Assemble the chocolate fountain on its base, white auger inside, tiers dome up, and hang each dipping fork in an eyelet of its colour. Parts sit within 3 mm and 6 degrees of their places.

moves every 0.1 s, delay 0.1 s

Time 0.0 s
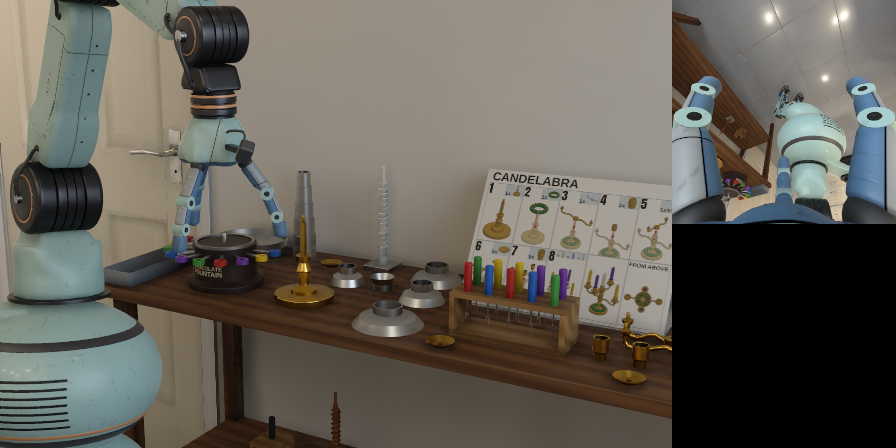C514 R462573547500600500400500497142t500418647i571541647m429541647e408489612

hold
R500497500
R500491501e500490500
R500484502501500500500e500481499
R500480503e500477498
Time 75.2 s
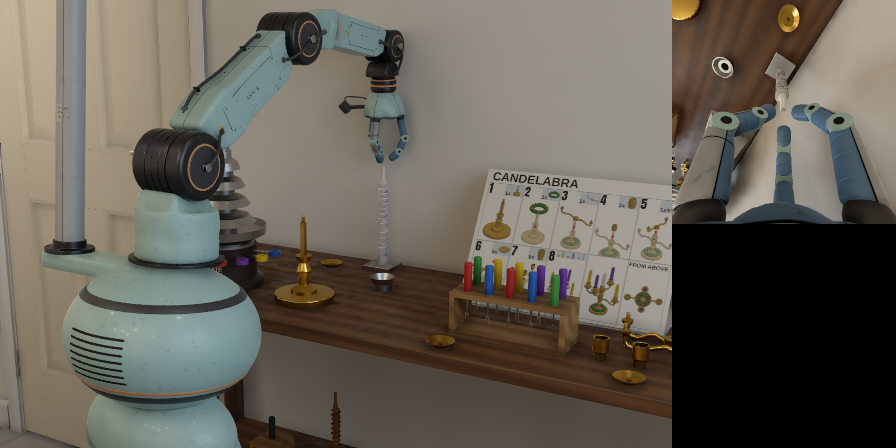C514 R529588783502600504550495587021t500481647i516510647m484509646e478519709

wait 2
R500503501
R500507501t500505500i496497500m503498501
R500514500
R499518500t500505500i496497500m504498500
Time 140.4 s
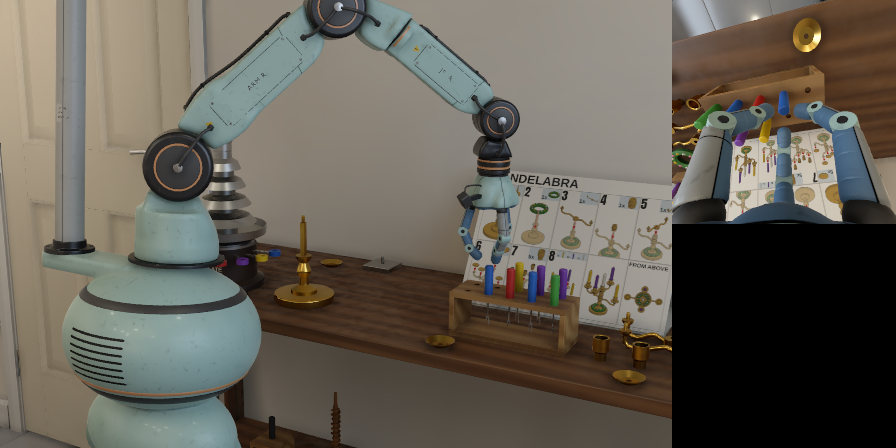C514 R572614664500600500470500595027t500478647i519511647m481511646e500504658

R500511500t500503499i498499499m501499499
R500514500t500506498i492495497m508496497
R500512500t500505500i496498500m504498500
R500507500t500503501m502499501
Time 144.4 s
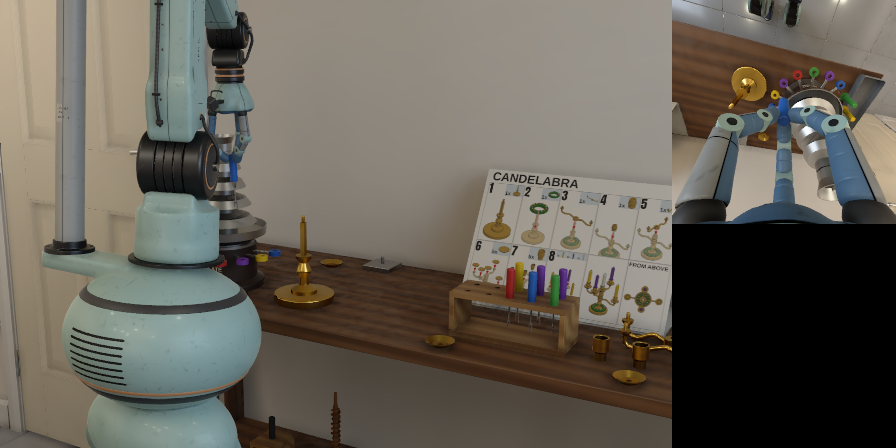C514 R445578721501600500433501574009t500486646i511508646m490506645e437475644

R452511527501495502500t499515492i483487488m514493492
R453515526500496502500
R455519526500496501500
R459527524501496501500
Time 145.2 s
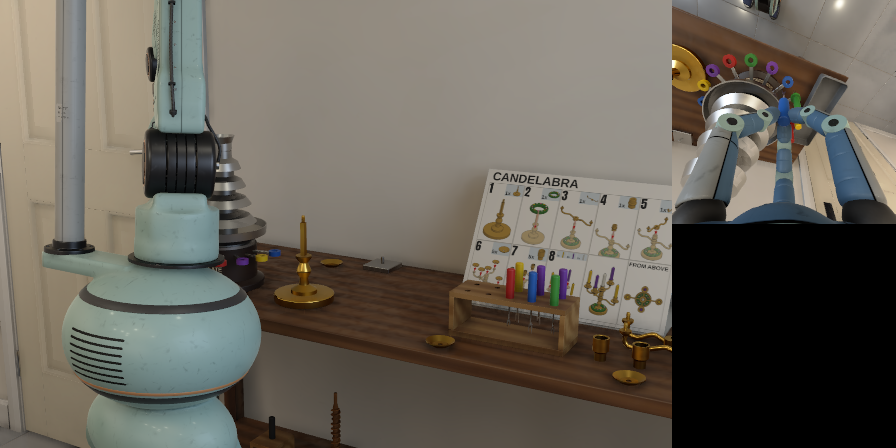C514 R411597740500600500425500566009t500486646i511508646m490506645e432480674

R497512502501499500500
R499505500
hold
hold
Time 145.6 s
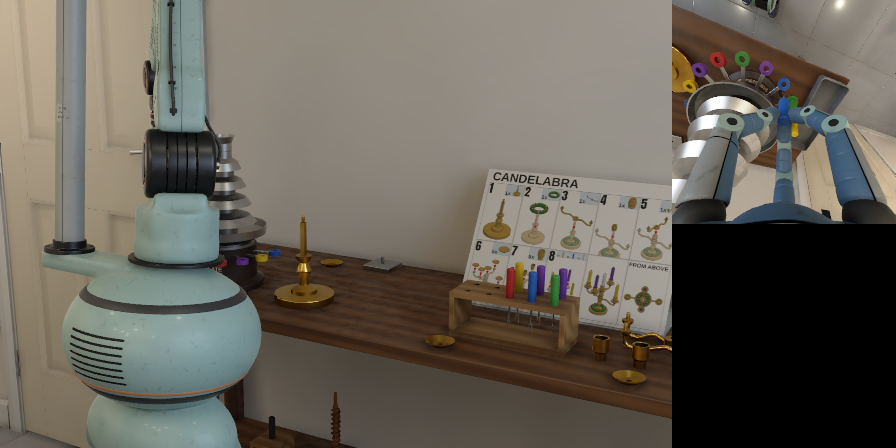C514 R410602741500600500424500565009t500486646i511508646m490506645e430482679

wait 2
R499502499t499515492i482486487m513493492
R499505497t499515492
R499508496t499515492
R499512497t499515492
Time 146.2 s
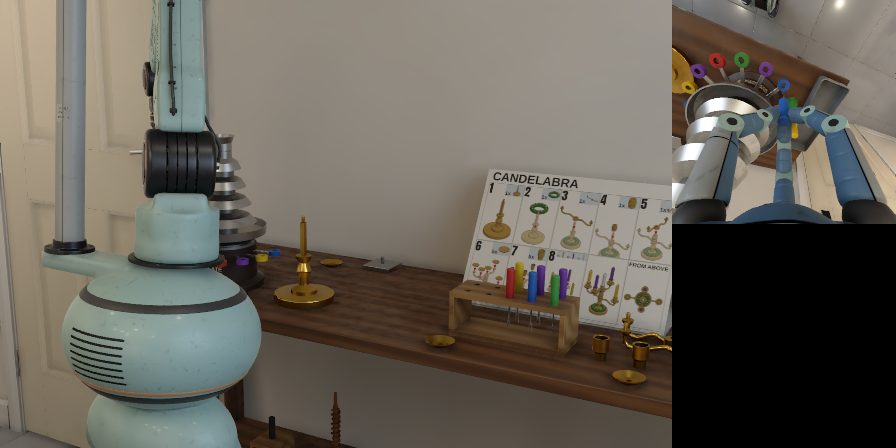C514 R410603741500600500424500565009t500486646i511508646m490506645e430482679

R500521500498500501500t499515492
R501529503497500501500t499515492
R501529504497500501500t499515492
R501526503497500501500t499515492
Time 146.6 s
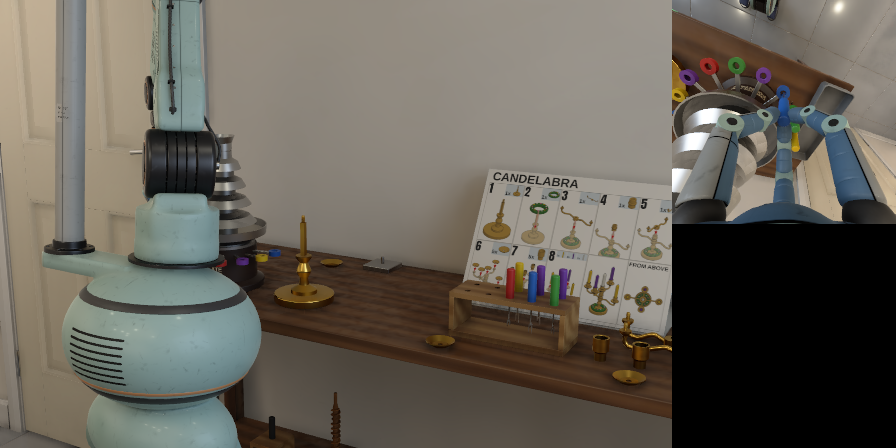C514 R410612741499600498424501565009t500486646i511508646m490506645e428486686

R501518502t498515492
R500511500t498515492
R500504500t498515492
Rt498515492m513494493
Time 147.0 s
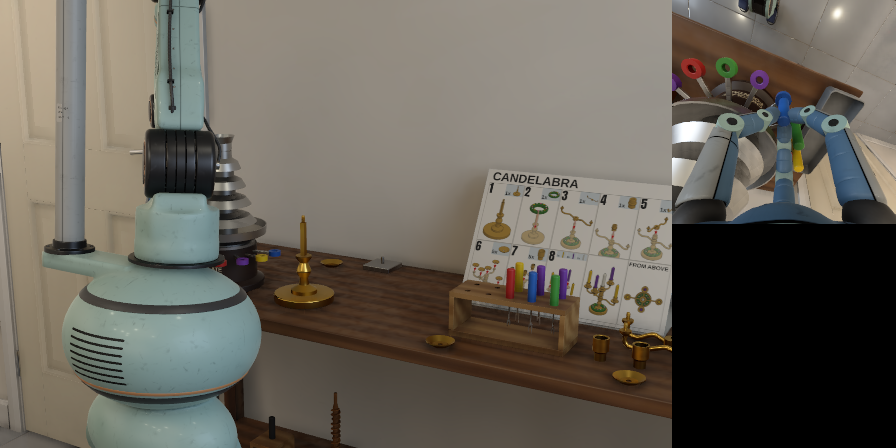C514 R410621741499600495424502564009t500486646i511508646m490506645e427490693

Rt498515492
Rt498515492
Rt499510495i489490492m508496496
Rt500503499i496497498m503499499
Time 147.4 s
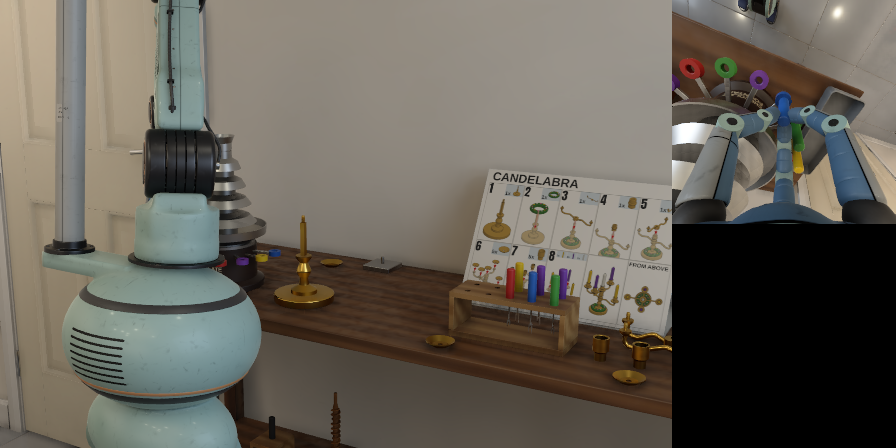C514 R410621741499600495424502564009t500486646i511508646m490506645e427490693

Rt500499500i501500500m499500500
Rt500497500i502501500m497501500
Rt500495500i504502500m496502500
hold
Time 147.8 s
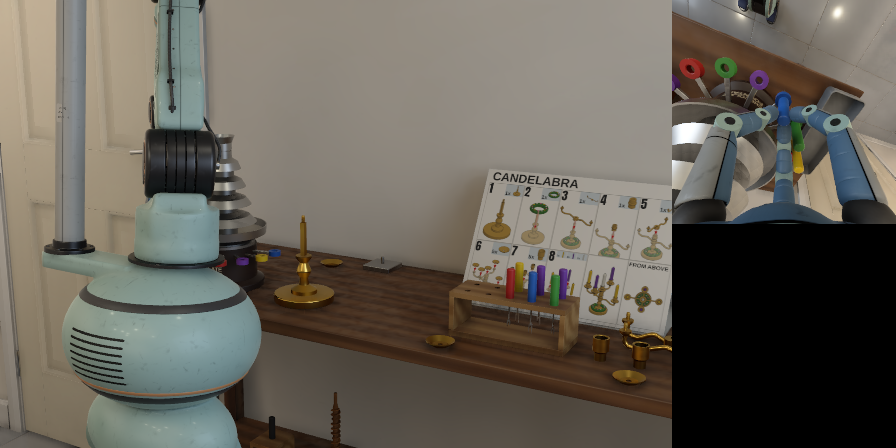C514 R410621741499600495424502564015t500484646i513509646m488507646e427490693

Rt500498500m497502500
Rt500499500i502501500m497502500
Ri502500500
Rt500499500
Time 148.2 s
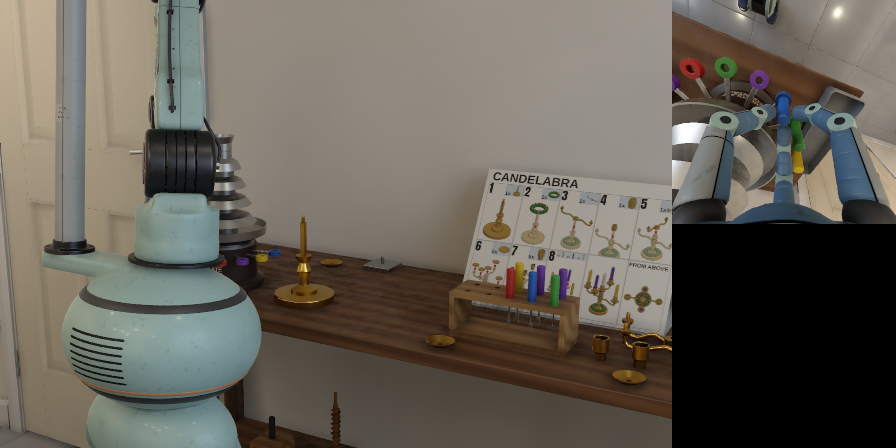C514 R410621741499600495424502564022t500480647i516510646m484509646e427490693

R500499500m499501500
R500496500
R500492499t500498500i502501500m498501500
R503482496500501500500
R507472491500502500500
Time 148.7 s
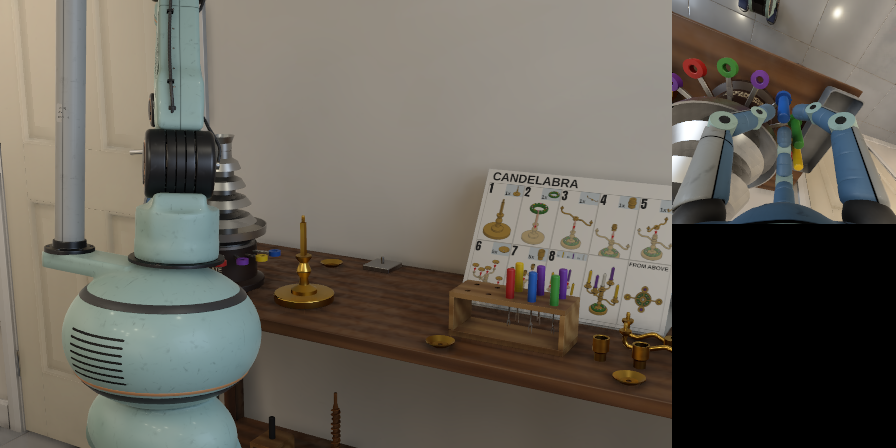C514 R410620741499600495424502564024t500480646i517510646m483510646e427489692

R516468481500503500500
R525469472500503500500
R531476468500504500500
R535484467499504499500
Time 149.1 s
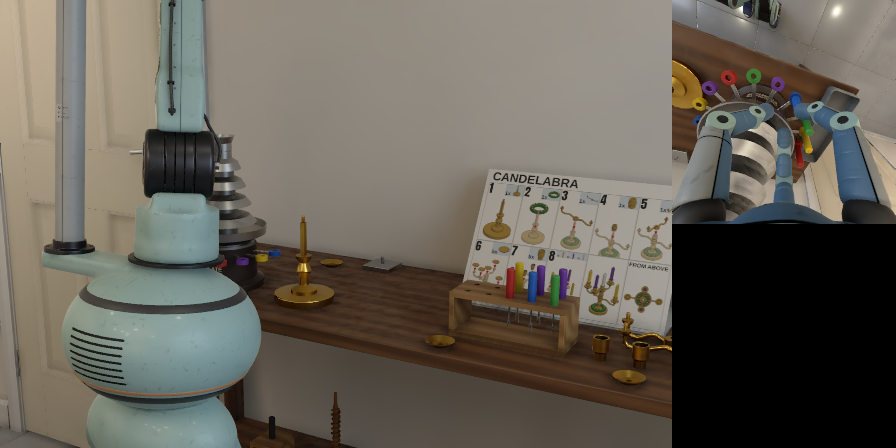C514 R417606733498600496426501567028t500478647i519511646m481511646e433481677

R539489467499504499500
R541492468500505499500
R544494468500505499500
R545497470500504499500
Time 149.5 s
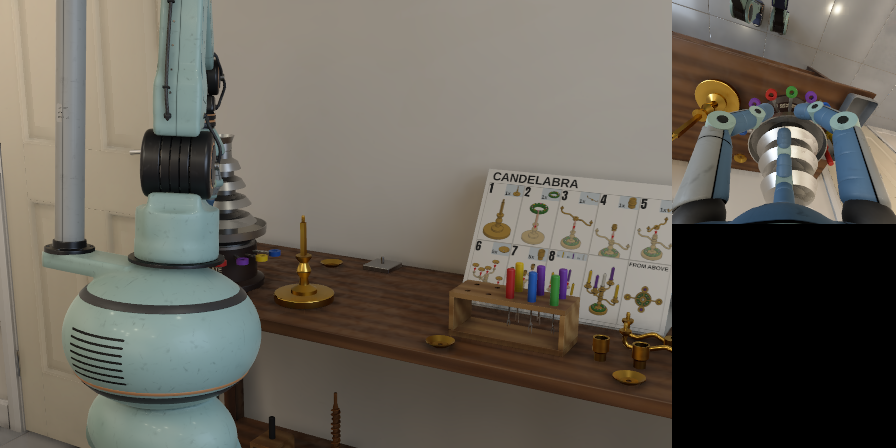C514 R433600719498600497431501572028t500478647i519511646m481511646e438477659

R545499472499505499500
R546500473499505499500
R547501475500505499500
R548502475500505499500
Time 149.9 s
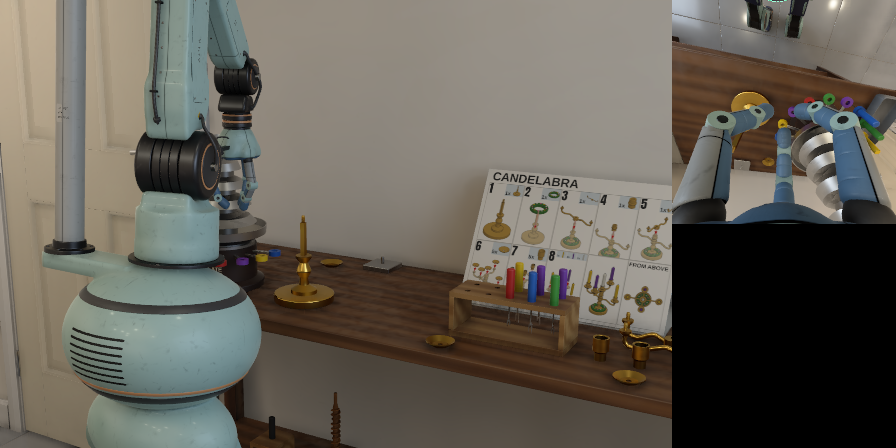C514 R453599706498600497436501577028t500478647i519511646m481511646e437475649

R549502477500506498500
R550503478500506498500
R551504479499505498500
R551504480499505499500
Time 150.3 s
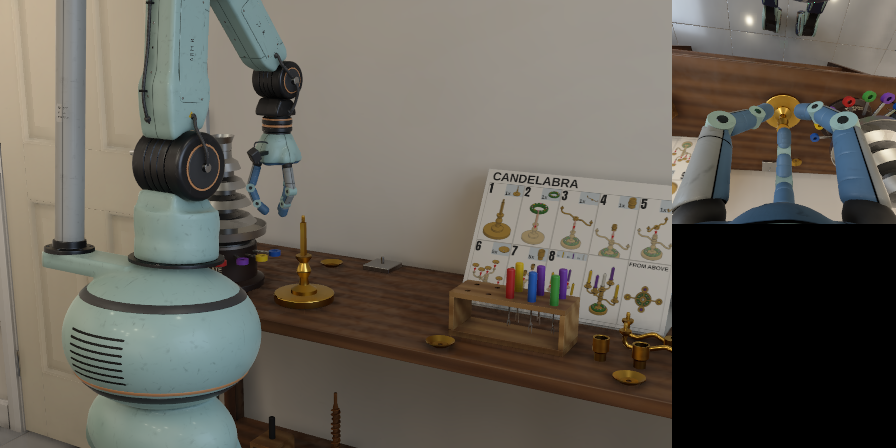C514 R474600696498600498443500582028t500478647i519511646m481511646e437475650

R550504481500506499500
R551505482500506498500
R551506483500506498500
R553506484500505499500
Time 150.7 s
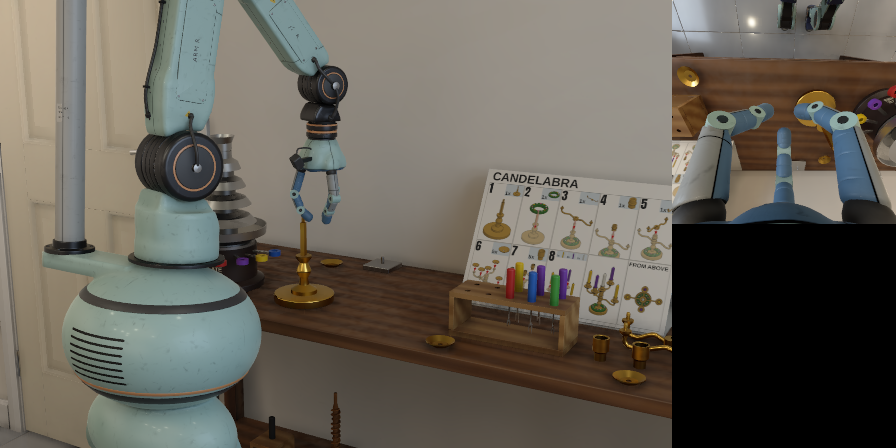C514 R493601688498600499449500586028t500478647i519511646m481511646e446477656

R553506485500505499500
R553507485499506499500
R552507486499506499500
R553507487500505499500
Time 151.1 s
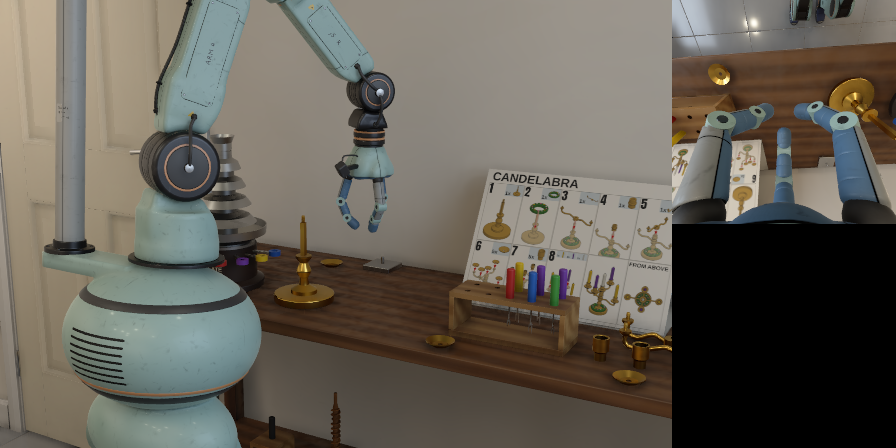C514 R519604681499600499458500591028t500478647i519511646m481511646e461481661

R553508488500505499500
R554508489500505499500
R552508490500504499500
R553508491500505499500
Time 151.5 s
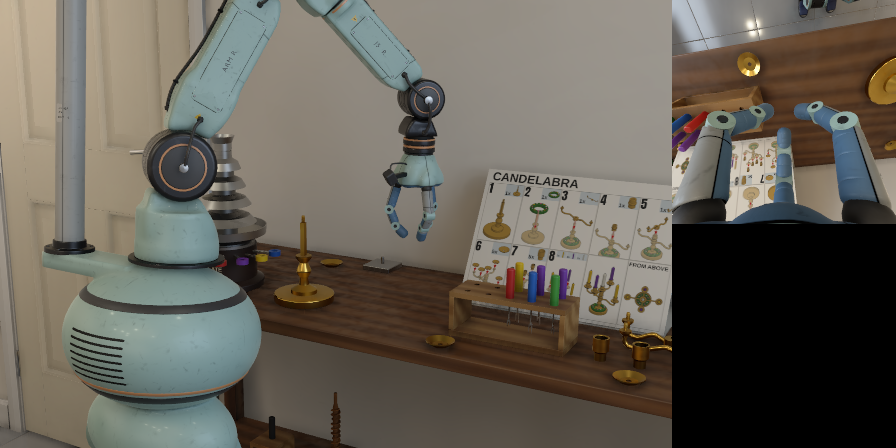C514 R539607676498600499464500593028t500478647i519511646m481511646e478488662

R554509492501505499500
R552509493501504499500
R553509493500504498500
R551509494500504498500
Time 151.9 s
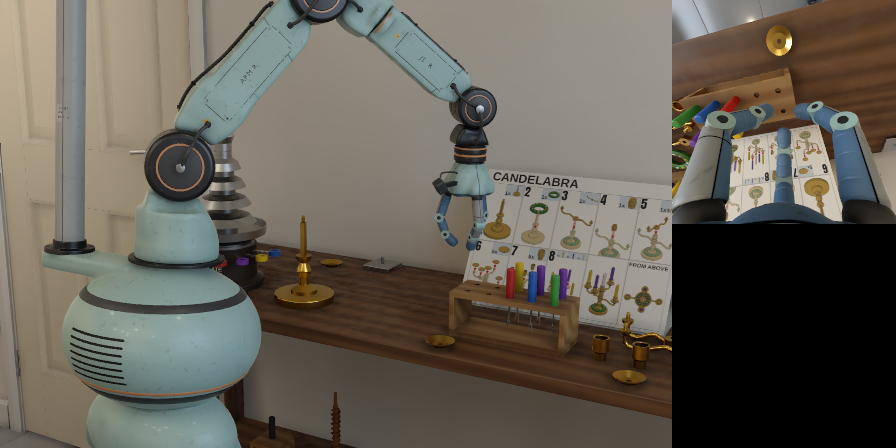C514 R565610671498600500472499596028t500478647i519511646m481511646e494500661

R544508496500503499500
R537508497500502499500
R523506498
R511503499500501499500
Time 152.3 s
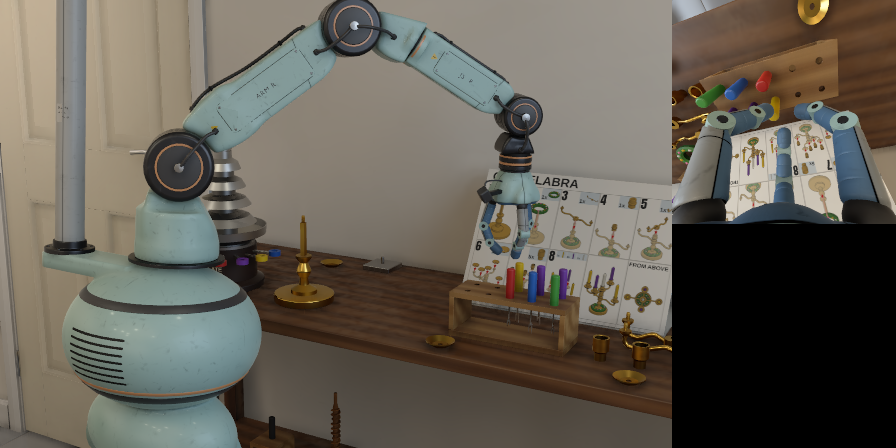C514 R584614669499600500476500597028t500478647i519511646m481511646e507514660

R503500500
hold
hold
hold
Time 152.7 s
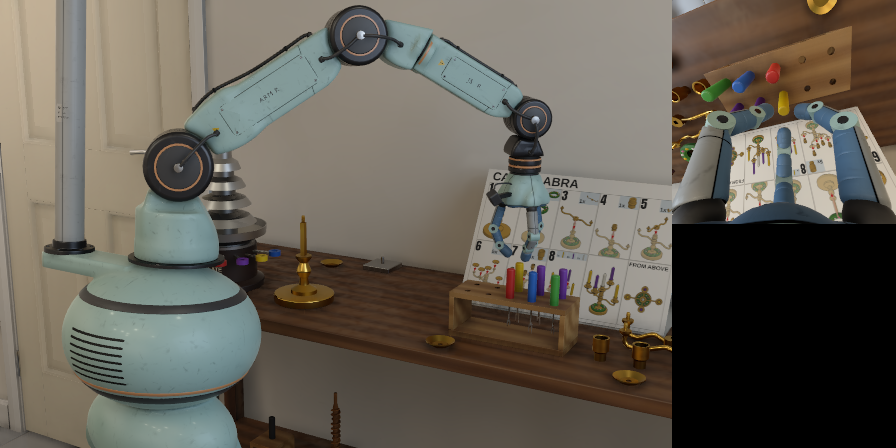C514 R587614669500600500477500597028t500478647i519511646m481511646e509516659

hold
R500502500
R500506500t500506500i496497500m504498500
R500511501t500504500i498499500m501499500
R500514501t500506498i492495497m507496497
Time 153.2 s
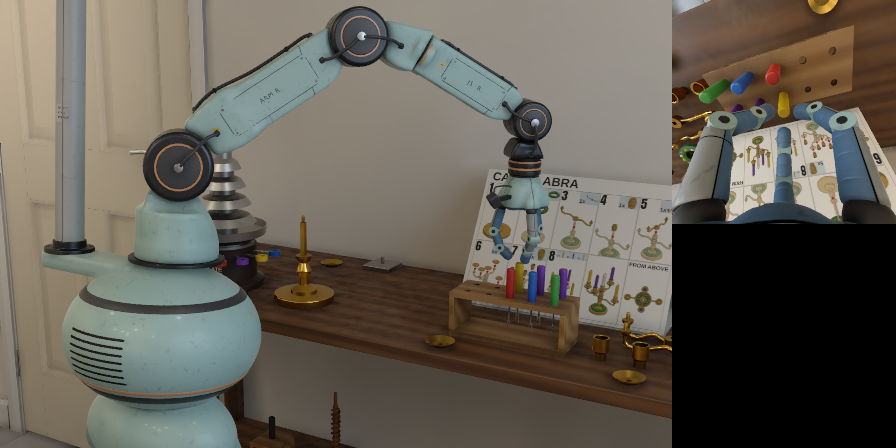C514 R587616669500600500477500597023t500481647i517510646m483510646e509516660

R501512500t500505500i496498500m503498500
R500507500
R500503500t500503501i498499502m501499502
Rt500503500i497498500m503498501
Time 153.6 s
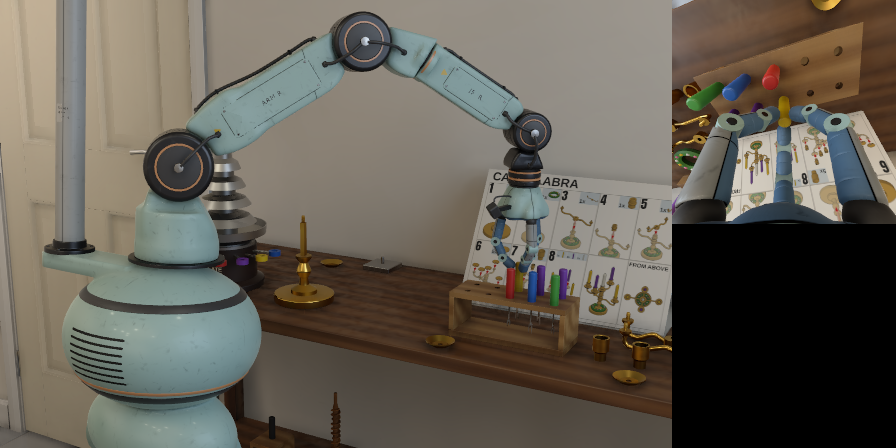C514 R587620669500600500477500597014t500486647i513508646m486508646e511519660

Rt500499500i500499500m504498500
Rt500504498i495497497m504498497
R500500500t500510495i488493493m510494493
R500497500t500511495i486493493m511494494
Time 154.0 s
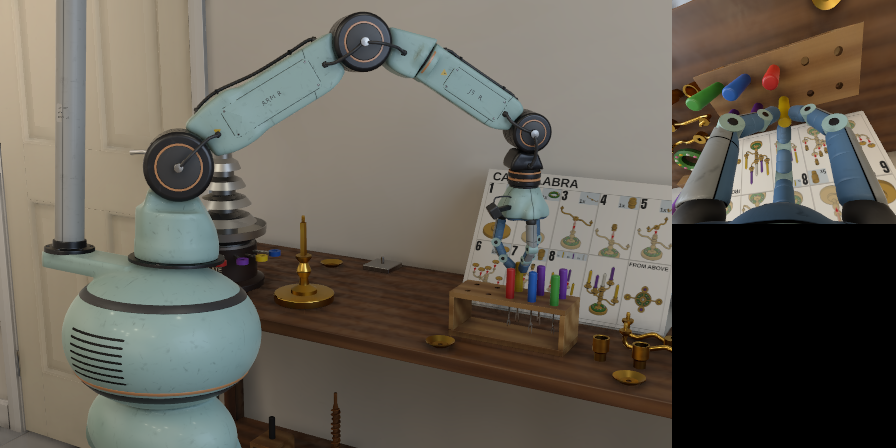C514 R588621669500600500477500597012t500487646i513507647m488507646e511519660

R500492500t500510495i486493493m511493494
R500481500
R499469501i487492492m512493493
R497458505500499500500
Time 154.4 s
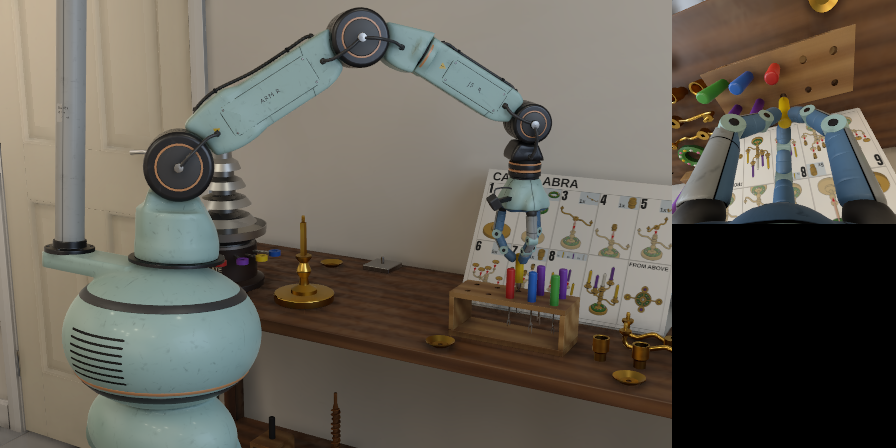C514 R587615669500600500477500597010t500488646i511507646m488507646e510517660

R493455511500498500500
R484463523500497500500
R475474534500496501500
R469483539500495501500
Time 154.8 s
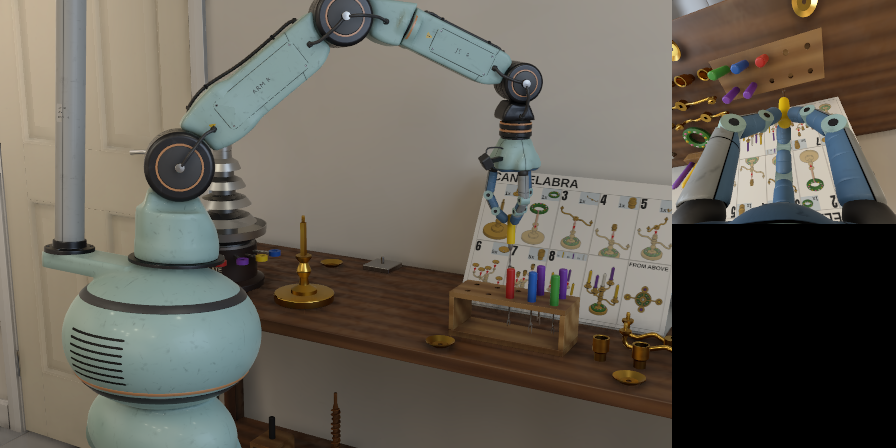C514 R582598677501600500473500596010t500488646i512507646m488507646e502508661

R466489540500494500500
R464493539500494500500t500511495i486492492m513493493
R463496538501494501500
R462497537501494501500t500511494i485491491m514493492
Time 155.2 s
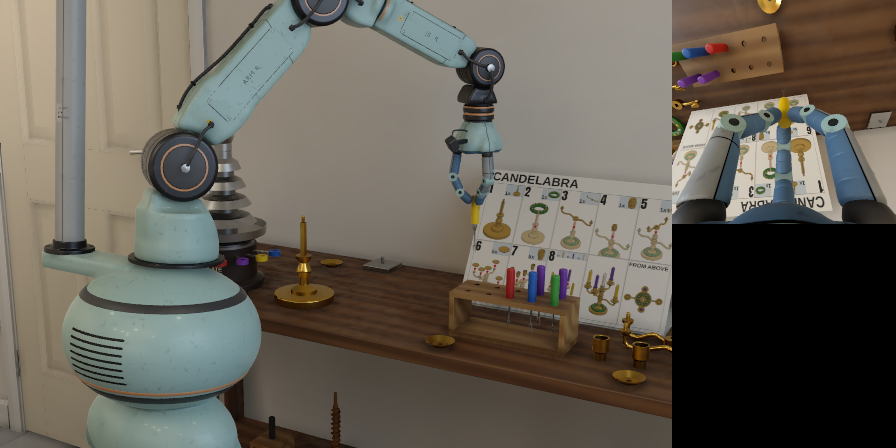C514 R567593694501600500465500594010t500488646i512507646m488507646e491500668

R461498535500493500500t500513493i484490490m515492491
R459499534500493500500i483489489m516491490
R459500533500493501500
R457502532500493501500t500514493i482489489m517491490
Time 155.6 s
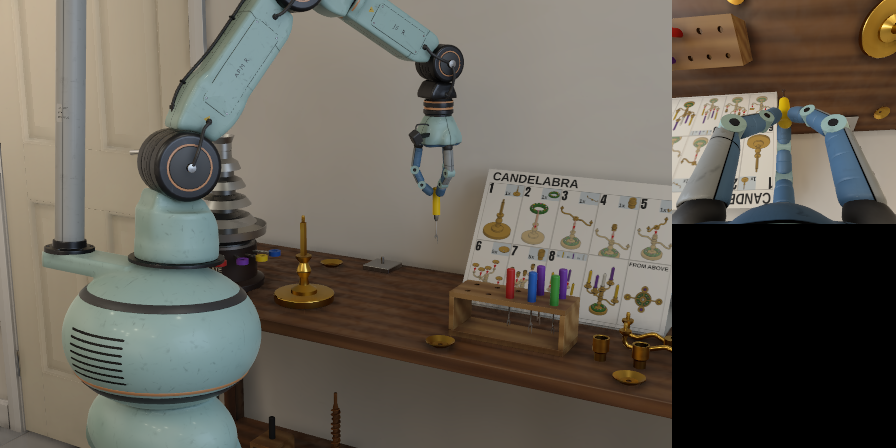C514 R549593710501600500456500590010t500489646i512507646m488507646e481494673

R457502529501493501500i482489488
R455502527501493501500
R454503526500493500500
R453504524500493500500
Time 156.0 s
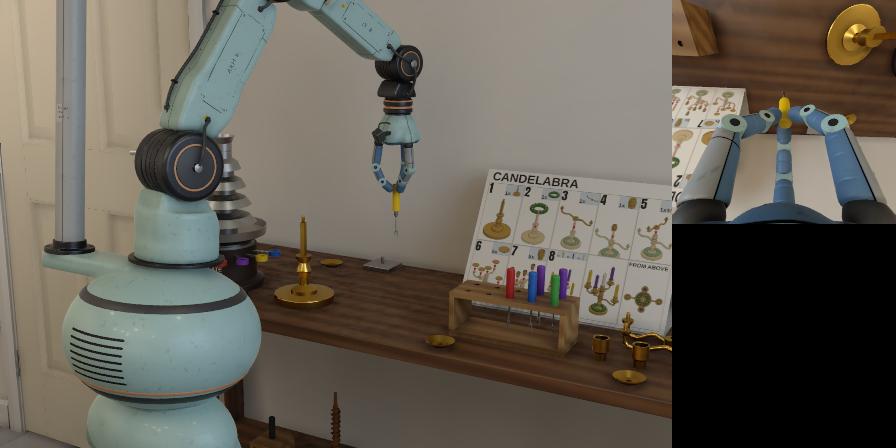C514 R530594723500600500446500584009t500489646i512507646m488507646e471489676

R452504521500493501500
R451505519500493501500t500513493i483489489m516491491
R449505517500493501500
R449506514501493501500
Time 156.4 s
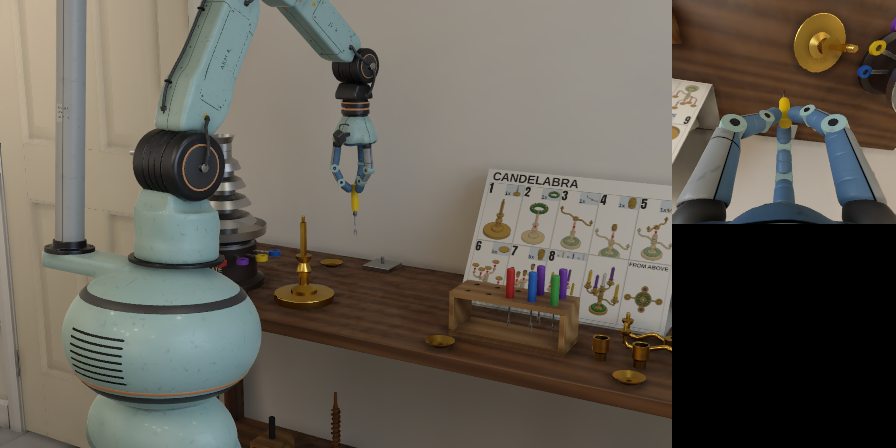C514 R508596732500600500437500578009t500489646i512507646m488507646e461486677

R449506510501494501500
R449506507500494500500
R448506505500494500500
R447506501500495501500t500512493i484490490m515491491
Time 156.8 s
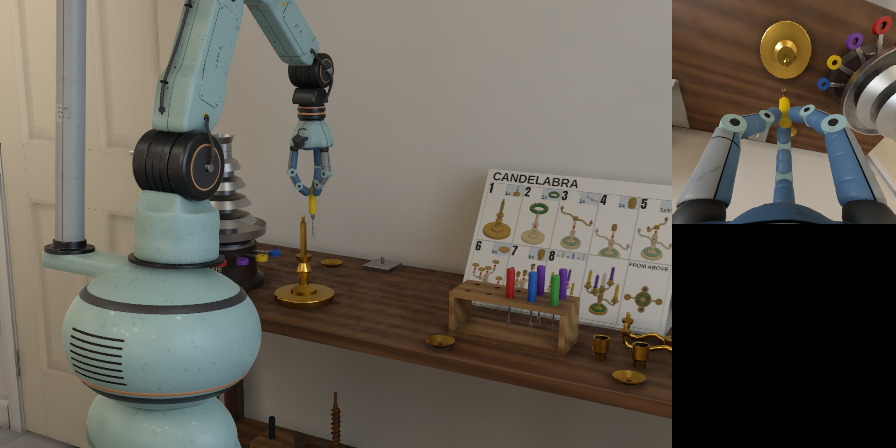C514 R488598736501600500431500572009t500489646i512507646m488507646e453483676

R450507497500495501500
R456506494500496501500
R464505492500497501500t500513493i483489489
R479503494i482489489m516491490
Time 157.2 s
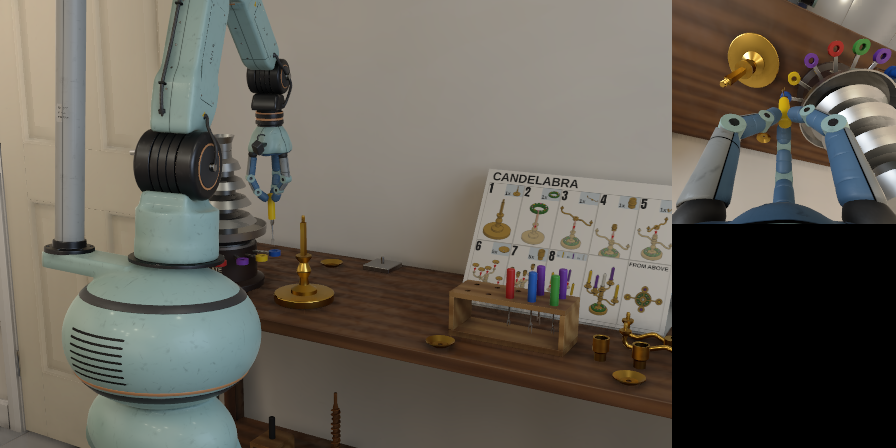C514 R464601735501600500426500567010t500488646i512507646m488507646e445481673

R490502497500499501500
R497501499
hold
R500500500t500512494i485490490m514493492
Rt500509496i487492493m511494494
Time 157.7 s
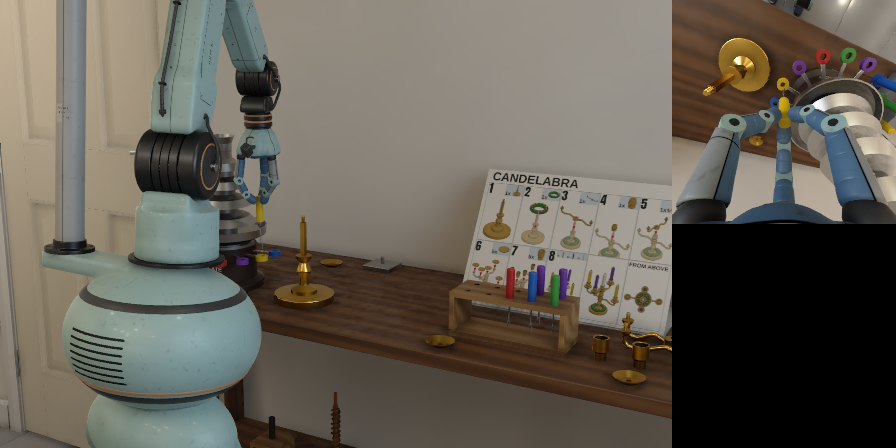C514 R460602733500600500425500566009t500488646i512507646m488507646e444480672

hold
Rt500510495
hold
hold
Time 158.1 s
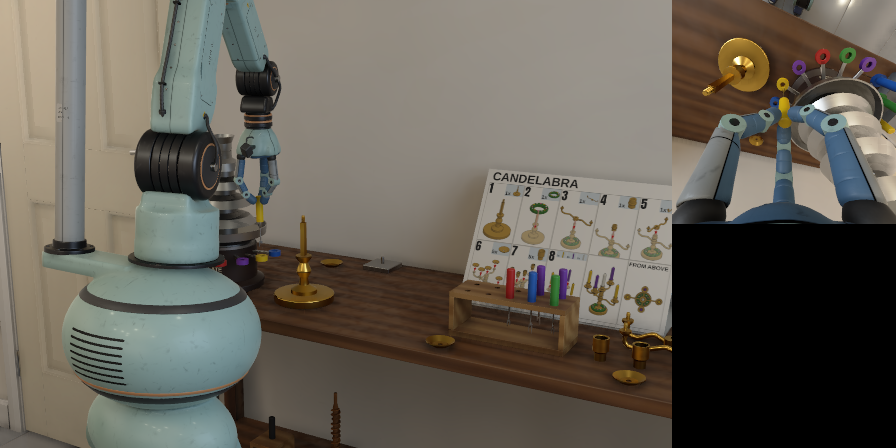C514 R460602733500600500425500566010t500488646i512507647m488507646e444480672

R500503500t500509495i488492492m510495494
R501506500
R501510499
R501514499
R501521500t500510495i487492493m511494494
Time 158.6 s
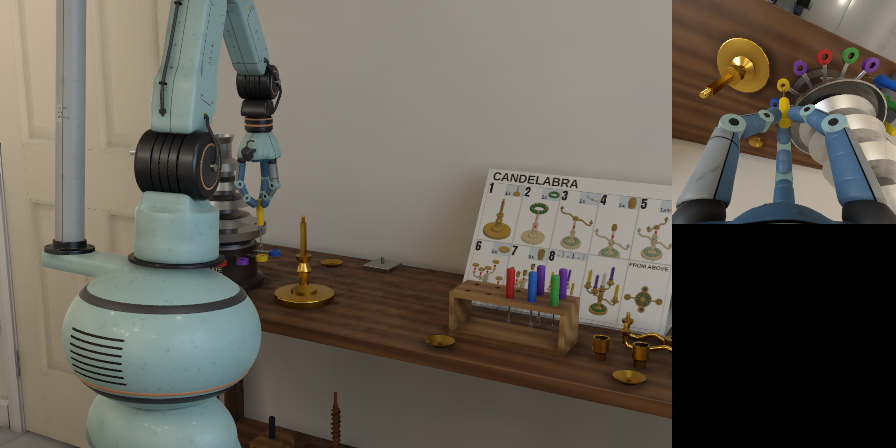C514 R460605733500600500425500566010t500488646i512507646m488507646e444481674

R501528500
R500528500500500501500
R500525500t500511495i486491492m512493494
R500518500t500511494i485491491m513493493
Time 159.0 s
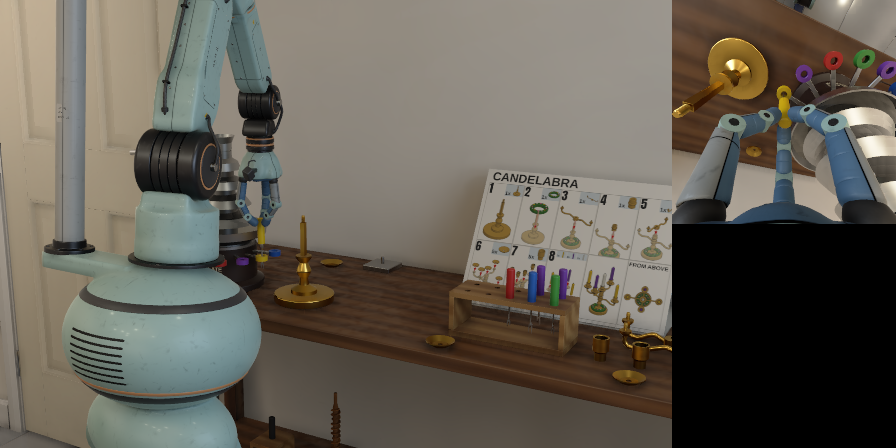C514 R460616733499600500425499566010t500488646i512507646m488507646e447484682

R500511500
hold
R500501500
hold
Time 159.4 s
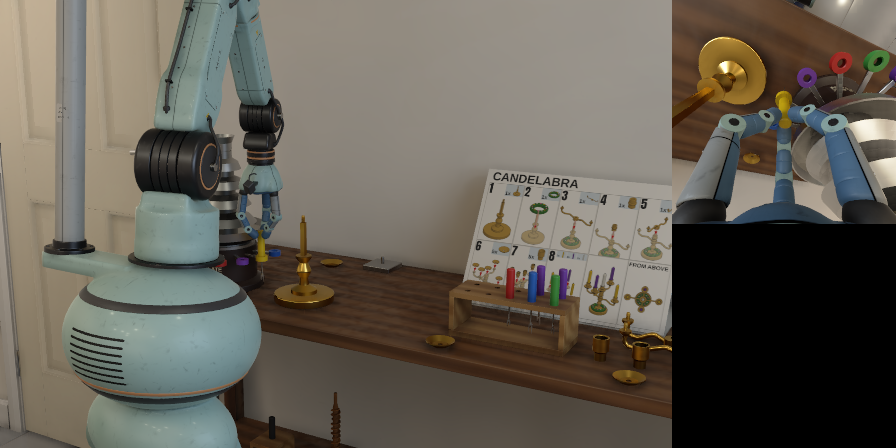C514 R461621733499600500425499566010t500488646i512507646m488507646e448487686

hold
Rt500509496i488492493m511494494
R500500500t500503499i496497498m504498498
Rt500499500i501501500m499501500
Rt500497500i503502500m497502500
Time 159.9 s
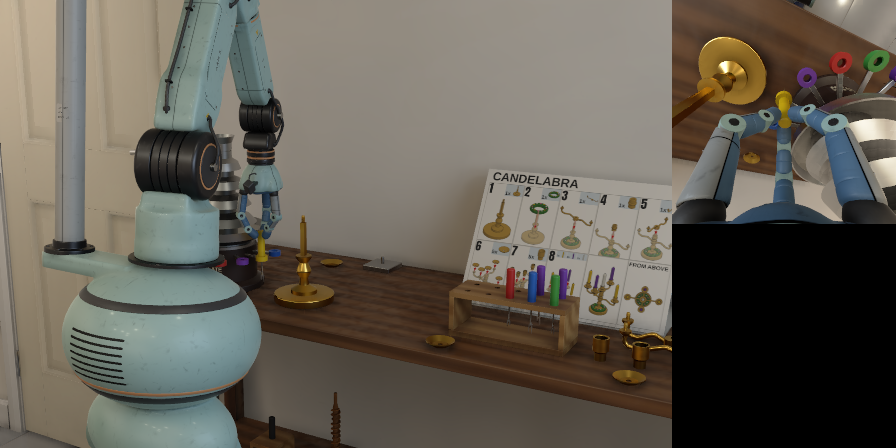C514 R461621733499600500425499566011t500488646i513507647m488507646e448487686

Rt500495500i504502500m496502500
Rt500493500i505503500m495503500
Rt500495500i503502500m497502501
hold
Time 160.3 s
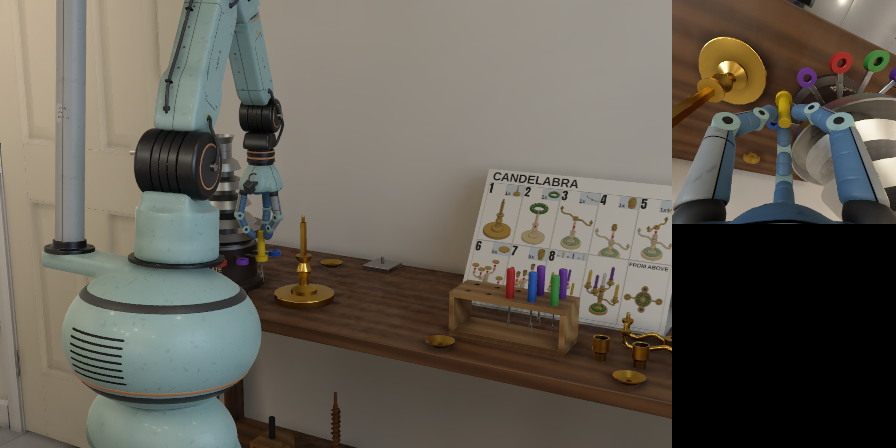C514 R461621733499600500425499566022t500481646i517510647m483510646e448487686

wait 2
R500499500
R500496500
R500492500t500498500i501501500m499501500
R502482498499501500500
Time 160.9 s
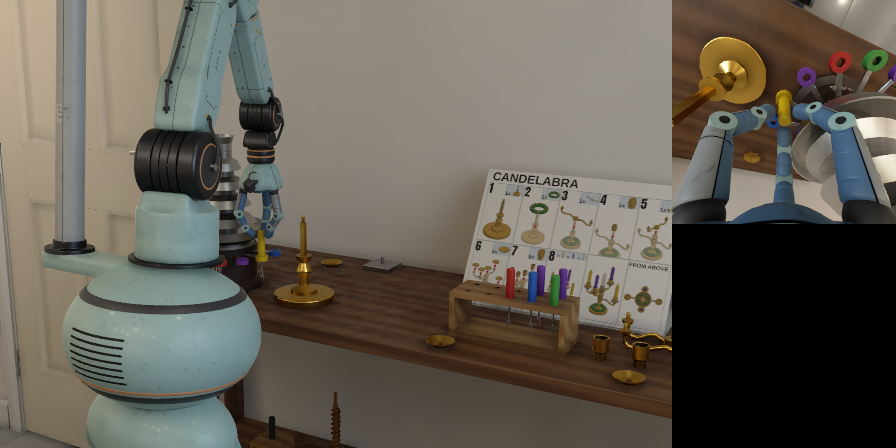C514 R461620733499600500425499566025t500480646i518510647m482510647e448486685

R505471496499502500500
R512463489500503500500m499500500
R521463482500504500500
R529468476500505500500
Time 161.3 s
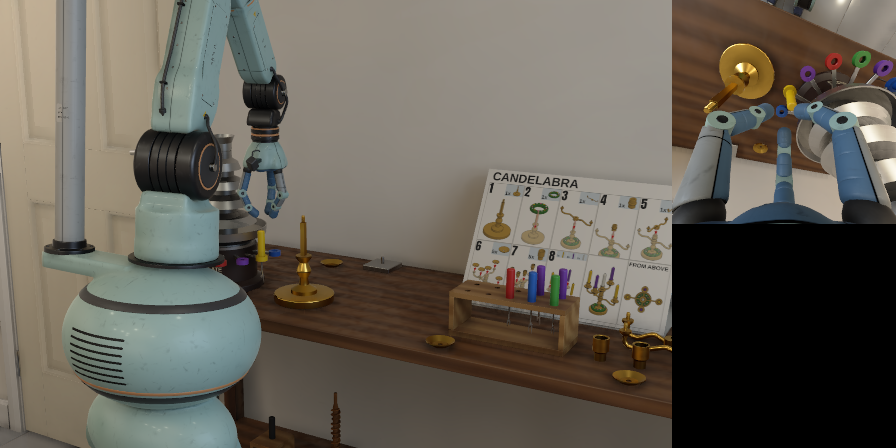C514 R464607730499600500427499568027t500478646i519511647m481511647e446482675

R535476473500505500500
R539484471499506500500
R542490470499506499500
R544495470499506499500
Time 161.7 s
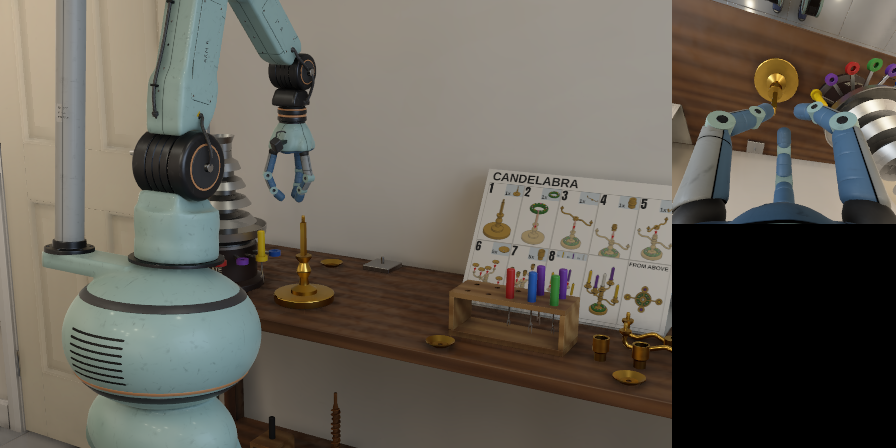C514 R478597719498600500432499573028t500478646i519511647m481511647e445478663

R544498471499506499500
R544501472500506499500
R544503471500507499500
R545505471499507500500
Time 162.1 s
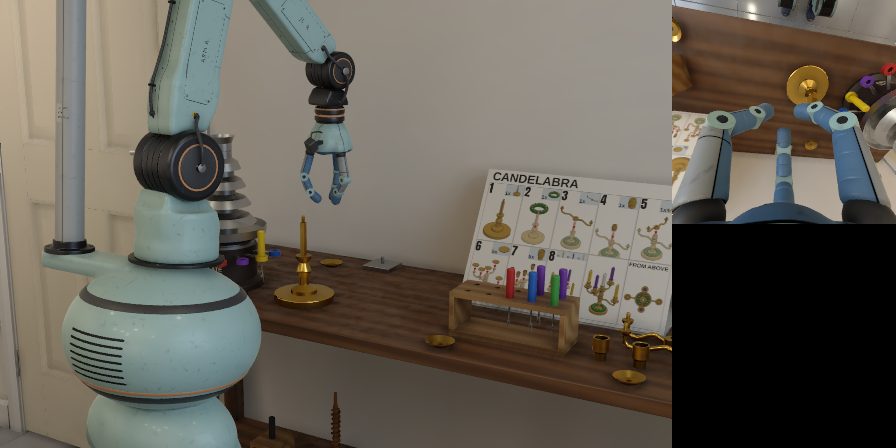C514 R497596706499600501439499579028t500478646i519511647m481511647e448478661

R545506473499507499500
R546507473499507499500
R546508473499507499500
R545510473499507499500
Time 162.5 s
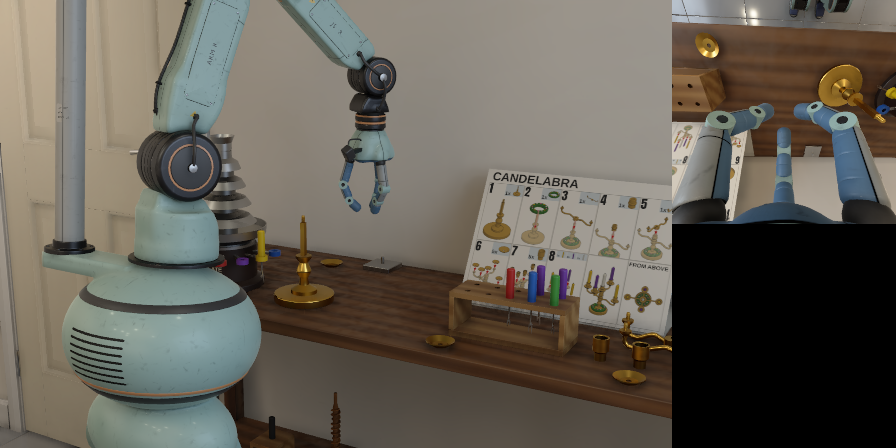C514 R517598694499600501448499586028t500478646i519511647m481511647e458480662

R546511474499507499500
R547511474500506499500
R547512475500506499500
R546513475499506499500
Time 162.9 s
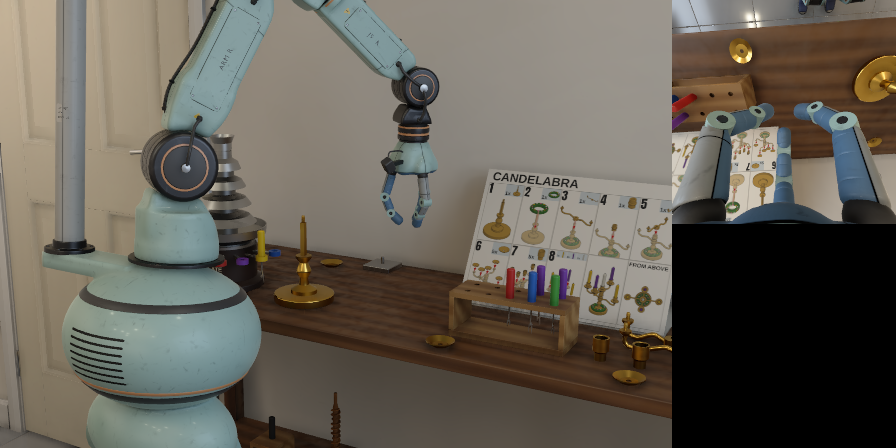C514 R539602681499600501458499591028t500478646i519511647m481511647e472486662

R546513476499506499500
R547513476500506499500
R547514476500506499500
R546515477500505499500
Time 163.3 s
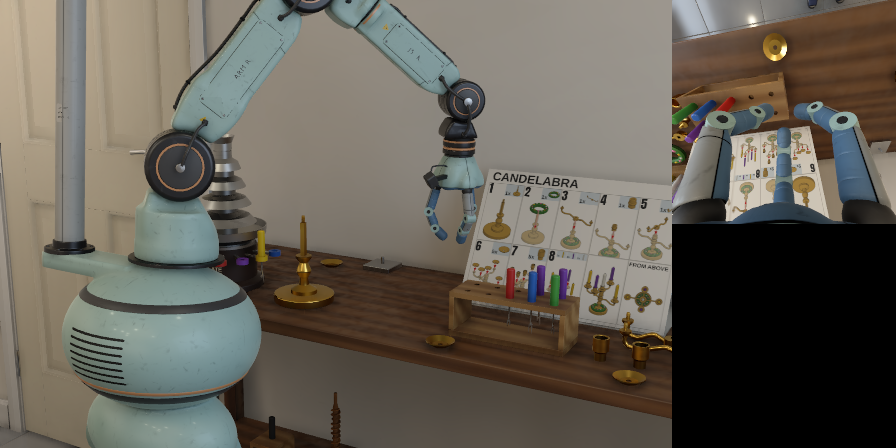C514 R560607670499600501466499594028t500478646i519511647m481511647e487494660

R544515479500505499500
R538513481500504499500
R530511485499503499500
R520507491
